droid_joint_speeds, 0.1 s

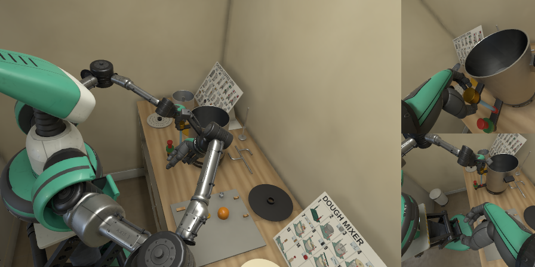R joints 119 72 -99 115 138 -84 14, 307 -170 412, -68 17 -71, 58 72 -38, 29, tips 15 25 124, 24 69 125, 6 69 125, -10 40 66, -21 39 60. L joints 96 40 -99 108 45 -96 106, 534 168 256, 14 11 -98, -78 -60 -18, 42, tips 15 -19 125, 24 -75 126, 6 -75 126, -10 -40 66, -21 -39 59. Torso joints 323. Base. Camera 34 -704 1034, 45 63 -64, 84 -54 6

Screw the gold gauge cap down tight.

[0.00, 0.00, 0.00, 0.00, 0.00, 0.00, 0.00, 0.69, 0.000, 0.000, 0.000, 0.000, 0.000, 0.000, 0.000, 0.000, 0.000, 0.000, 0.000, 0.000, 0.000, 0.000, 0.000, 0.00, 0.07, -0.01, 0.08, -0.05, 0.12, -0.09, 0.63, -0.001, -0.042, 0.000, -0.002, 0.061, 0.000, 0.005, 0.039, -0.002, 0.000, 0.000, 0.000, 0.000, 0.000, 0.000, 0.000, 0.000, 0.000, 0.00]
